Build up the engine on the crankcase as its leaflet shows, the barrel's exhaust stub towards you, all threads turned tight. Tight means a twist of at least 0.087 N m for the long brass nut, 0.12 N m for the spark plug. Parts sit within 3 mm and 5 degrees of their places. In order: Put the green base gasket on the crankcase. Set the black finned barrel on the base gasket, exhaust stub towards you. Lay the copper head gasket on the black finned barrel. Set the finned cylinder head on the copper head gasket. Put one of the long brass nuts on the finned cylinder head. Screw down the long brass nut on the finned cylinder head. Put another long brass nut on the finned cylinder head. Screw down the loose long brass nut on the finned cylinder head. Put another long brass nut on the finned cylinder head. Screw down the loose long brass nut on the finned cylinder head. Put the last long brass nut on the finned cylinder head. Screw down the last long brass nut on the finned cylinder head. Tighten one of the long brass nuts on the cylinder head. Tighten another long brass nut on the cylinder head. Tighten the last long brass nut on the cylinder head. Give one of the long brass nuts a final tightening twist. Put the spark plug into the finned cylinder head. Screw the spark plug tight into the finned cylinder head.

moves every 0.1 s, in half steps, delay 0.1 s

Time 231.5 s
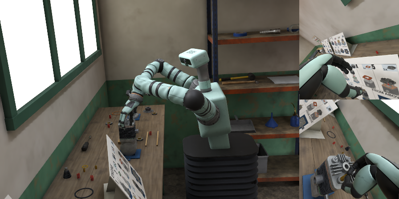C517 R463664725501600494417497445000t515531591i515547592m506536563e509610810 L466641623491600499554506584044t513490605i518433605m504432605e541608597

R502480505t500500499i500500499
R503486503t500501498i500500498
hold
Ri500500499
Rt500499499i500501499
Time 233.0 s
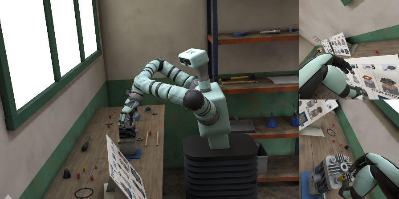C517 R463662725500600500417500445012t514522591i514557591m506536563e509607808 L466641623491600499554506584044t513490605i518433605m504432605e541608597

hold
hold
R501498503
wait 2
R503502503500494500500
R503506503500486500500
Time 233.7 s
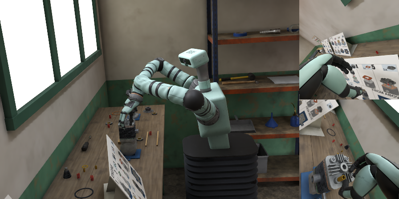C517 R463663725500600500417500444012t514522591i514557591m506536563e509607807 L466641623491600499554506584044t513490605i518433605m504432605e541608597

R504512502500478500500
R504516502500476500500t501503499i501497500
R504514502499484502500t501505499i501495500
R504510502500492500500
R504504502i500495500
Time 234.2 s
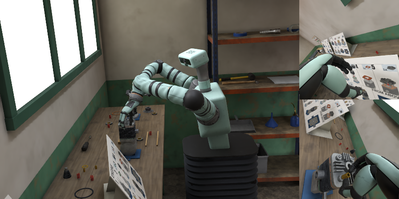C517 R463667725500600500427500431008t515525590i515553592m506536563e508611810 L465641623491600499554506584044t513490605i518433605m504432605e541608597

Rt500502500i500495500
hold
Rt500502500i500498500
Ri500501500
Rt500503501i500501500
R504498502t500500499i501497498m500500499
R504498502499508502500t500505497i501492496m500500498
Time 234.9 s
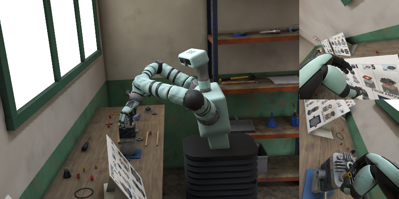C517 R463667725500600500428500431002t515529591i515550592m506536563e507612810 L466641623491600499554506584044t513490605i518433605m504432605e541608597

R504500502500546500500t501508495i502488494m500500497
R504498502501586498500t501509495
R506496502500604500500t501509496i502489495m500500497
R506496501499608502500m500500497
R504498500501610503500
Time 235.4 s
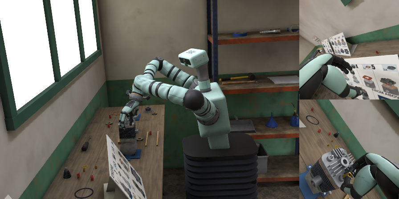C517 R463668726501600500401501489000t515529590i516548592m506536559e507605801 L466641623491600499554506584044t513490605i518433605m504432605e541608597

R504498500502608501500t501507497i501491495m500500497
R504498500502608501500t501506497i501492496
R503498499502610501500t501505497i501494496m500500497
R503498499501608503500t501504498i501495497
R503498499501608503500i501496497m500500498
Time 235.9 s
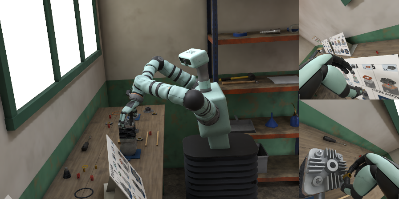C517 R464668726501600500440500580001t514529590i516547592m506536555e506599774 L466641623491600499554506584044t513490605i518433605m504432605e541608597

R503498499500608500500t502503499i501496498m500501498
R500498500500608500500t502504498
R500498500500608500500t502505498i501495497
R500498500500608500500
R500498500500608500500t501506498i500494497
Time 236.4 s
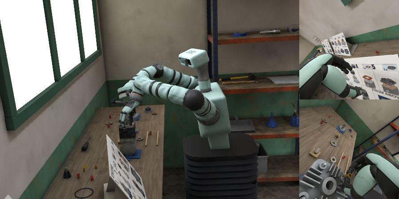C517 R464668725500600500539500592001t515529590i516548592m506537553e504607756 L466641623491600499554506584044t513490605i518433605m504432605e541608597

R500500500499608502500
R499500502499608502500t501505498i501492496
R501500503500608500500e464546559
R501500503500608500500
R498502504498608499500t501504498i502493496
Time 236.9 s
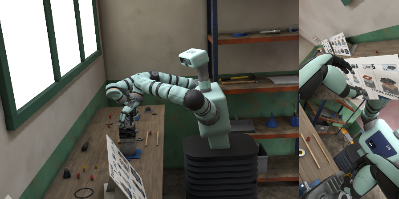C517 R464668724499600501599500514001t515530590i515548592m506537553e497618761 L466641623491600499554506584044t513490605i518433605m504432605e541608597

R498500504498608499500i501493497
R498498504498604499500t500504499
R500498504496566498500i501492496
Rt500505498
Rt501504499
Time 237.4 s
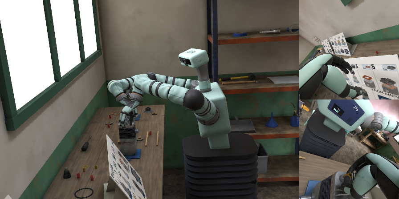C517 R463668724500600500580500439000t515530590i515549592m506537553e494627787 L466641623491600499554506584044t513490605i518433605m504432605e541608597

Ri501493496
Rt500502499i501495497
R500498504499496502500t500501499i500498499
R500496504499492502500t499500500i500501500
R500496504500490500500t500498500i500501500
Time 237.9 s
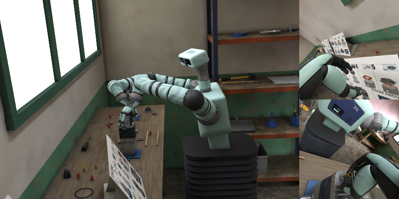C517 R463668724500600500581500441001t516530590i515549592m506537553e494627787 L466641623491600499554506584044t513490605i518433605m504432605e541608597

R501496503500482500500t500497500i500502500
R503498503500446500500t500497500i500502500
R504498502500410500500t499494501i499506499m500500501
R504496500502398501500i499506499m500499505
R507494499502394501500i499506498m500500505
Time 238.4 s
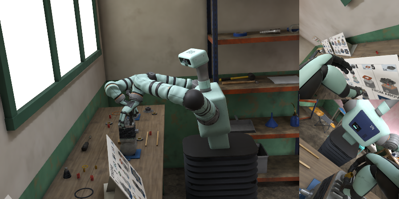C517 R463668725500600500599500488008t515525590i515554592m506537553e494624774 L465641623491600498554506584044t513490605i518433605m504432605e541608597

R508494501500392500500i500502500m500500505
R507496503500392500500m500500505
R507496505502394501500
R506496507502392501500i500499500m500500503
R505498504502392501500
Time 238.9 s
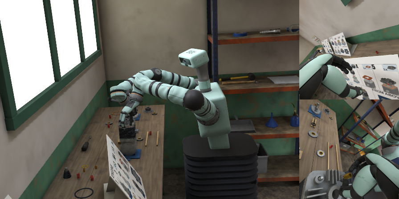C517 R464667725501600500562500578012t514522591i514558592m506537561e501613754 L466641623491600499554506584044t513490605i518433605m504432605e541608597

R505498504499394502500
R503496503499394502500
R503496503500394500500e508470553
R503496503500396500500
R501496503500396500500
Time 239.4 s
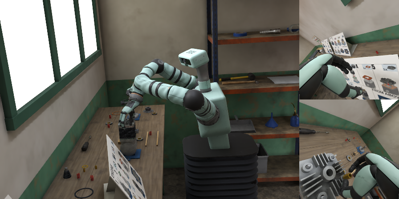C517 R464668725500600500463500593012t514522591i514557592m506537562e506602764 L466641623491600499554506584044t513490605i518433605m504432605e541608597

R501496503498396499500
R503496503498396499500t500502500i500497500
R503498503498396499500t500505500i500495500
R500498504498394499500e498532601
R498498504498394499500i500495500
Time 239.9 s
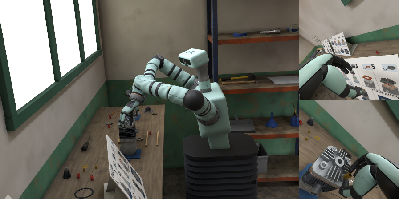C517 R464667725500600501401500517008t514525591i515554592m506537562e507599787 L466641623491600499554506584044t513490605i518433605m504432605e541608597

R498498504498404499500i500495500
R498498504498442499500
R500500504498482499500t500501500i500497500
Rt500502500i500500499
R502500501498508499500t500503500
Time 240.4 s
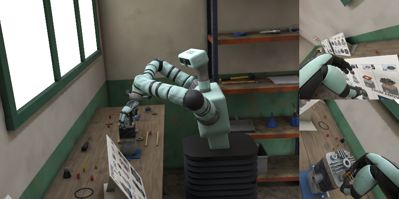C517 R463667726500600501408500460003t514528591i515549592m506537562e508607804 L465641623491600499554506584044t513490605i518433605m504432605e541608597

R504500502498546499500t501501498i501496498
R504500502500588500500t501505496i502492496m500500498
R502498501500606500500t501509494i502488494m500500497
R504496500502610501500
R504496500502612501500t501510495m500500497
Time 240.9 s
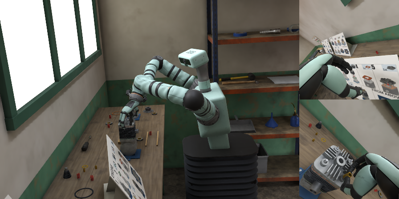C517 R463668726501600499403501525001t514529590i517548591m506537560e507602792 L465641623491600498554506584044t513490605i518433605m504432605e541608597

R503496499502612501500m500500497
R503496499502610501500t502509496i500490495
R503498499501610503500t502508496i499491495m500500497
R501498498501610503500i499492496
R501498498500610500500t502506497i500493496m500500498
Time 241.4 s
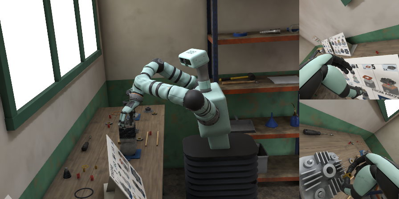C517 R464668725500600500473500596001t514529590i515547592m506537556e506601766 L466641623491600499554506584044t513490605i518433605m504432605e541608597

R500498500500610500500t501505498i501494497m500500498
R500498500500610500500t501504498i501495497
R500498500499610502500t501503499i501496498m500501498
R499500502499610502500m500501499
R499500502500608500500e471548522
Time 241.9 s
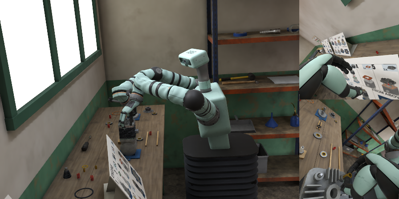C517 R464668725500600500570500571002t514529590i515548592m506538553e502612754 L466641623491600499554506584044t513490605i518433605m504432605e541608597

R499500502500608500500m500500501
R498500504500610500500t501502499i501495497
R498502504500610500500
R498500504498612499500i501494496
R498498504496604498500t501503499i501493496
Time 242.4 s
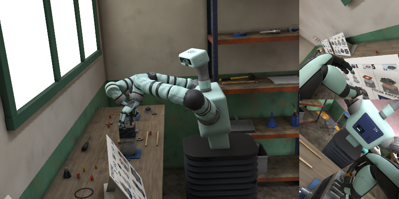C517 R463668724499600501597501476001t515530590i516549592m506538554e494623771 L466641623491600499554506584044t513490605i518433605m504432605e541608597

R500496504496566498500t501504498i501491495
R500496504t501505498i502490495m500500499
hold
hold
R502496505500496500500t500504499i499492496
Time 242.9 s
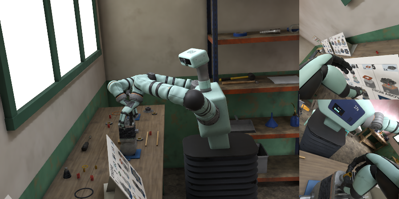C517 R463668724500600500580500441000t516530590i519548592m506538553e494627787 L466641622491600499554506584044t513490605i518433605m504432605e541608597

R502494505500492500500t500501499i498497498
R502494505500490500500t500499500i499501500
R503494503500482500500i500502500
R503496503500448500500t500498500
R504498502500412500500t500497500i500502499
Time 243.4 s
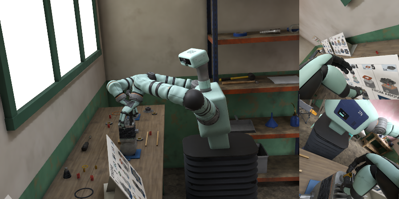C517 R463668725500600500589500454003t515529590i517551593m506538553e494626784 L465641623491600499554506584044t513490605i518433605m504432605e541608597

R504498500500396500500t500494500i500506499m500500502
R505494498502394501500t499494501i499508499m500500505
R506494501502394501500i498506500
R507496503502392501500i498502500m500500505
R507496505502392501500m499500504
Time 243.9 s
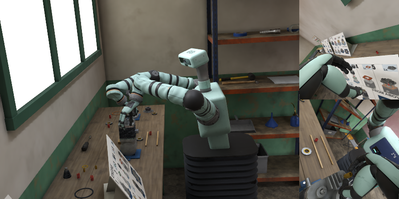C517 R463668724500600499588500548013t515522591i516558592m506538557e498617759 L465641622491600499554506584044t513490605i518433605m504432605e541608597

R507496505502394501500i499499500m499499504
R505496504502394501500m500499503
R503496503500394500500m500499502
R503496503500394500500e507468544
R503496503500394500500
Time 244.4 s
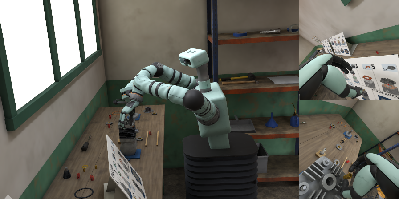C517 R464668725500600500503500600013t514522591i514557592m505536562e504605758 L466641623491600499554506584044t513490605i518433605m504432605e541608597

R503496503500396500500
R503496503500396500500
R503498503498396499500
R501498503498396499500t500503500i500497500
R501498503498396499500t500505500i500495500e499518600
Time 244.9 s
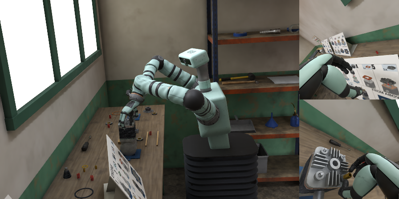C517 R464668725500600501416500554012t514522591i514557592m505536562e506599777 L466641623491600499554506584044t513490605i518433605m504432605e541608597

R500496504498396499500
R500498504498396499500i500495500
R498498504498402499500i500495500
R498498504498440499500t500501500
R501500503498482499500t500502500i500497500
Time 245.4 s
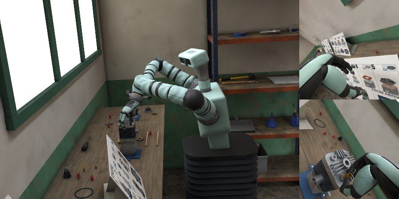C517 R463667725500600501407500463004t514527591i515550592m505536562e507606802 L466641623491600499554506584044t513490605i518433605m504432605e541608597

R502500501t500502499i500499499
R502500501498508499500i500499499
R504500502498548499500t501501498i501496498
R503498503500588500500t501505497i502492496m500500498
R504498502500606500500t501509495i502488494m500500497
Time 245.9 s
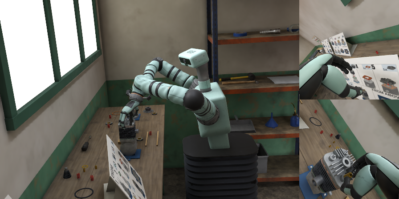C517 R463668725501600500401501483002t515529590i515549592m505536562e507606801 L466641623491600498554506584044t513490605i518433605m504432605e541608597

R504496500502610501500i502489494
R504496500502610501500t501510496i501489494m500500497
R504496500501610503500i502489494m500500497
R503498499502610501500t501509496i500490494
R503498499502612501500t502507496i497492495m500500497
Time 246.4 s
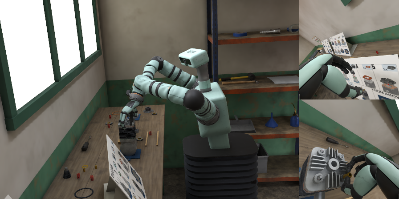C517 R464668725500600500435500576000t514529590i519547592m505536557e506600776 L466641623491600499554506584044t513490605i518433605m504432605e541608597

R504498500500612500500t502506497i500493496
R504498500499610502500t502504498i501494497m500500498
R504498500501608503500i501495497m500500498
R503498499502608501500t501503499m500501498
R502498501500610500500i501496498
